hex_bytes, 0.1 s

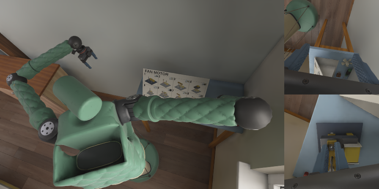R 385 1201 446, -1 100 -1, -36 0 93, 14. L -542 913 825, 19 98 -7, 36 0 93, 90. Base. Camera 1296, -13 87 48, 99 15 0

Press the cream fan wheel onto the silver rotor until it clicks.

7F0814772800800800DF68008008008008008002F5800800800
